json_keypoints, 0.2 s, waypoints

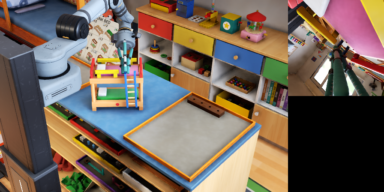R 469 20 242, -59 -60 -54, 39 37 -84, 12. Base. Camera -572 -1091 1106, 60 57 -55, 69 -72 1
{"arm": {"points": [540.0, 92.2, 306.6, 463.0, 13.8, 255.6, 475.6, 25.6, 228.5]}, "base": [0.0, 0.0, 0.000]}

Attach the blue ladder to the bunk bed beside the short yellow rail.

{"arm": {"points": [548.1, 101.9, 299.0, 471.9, 23.6, 247.3, 483.1, 34.7, 222.3]}}
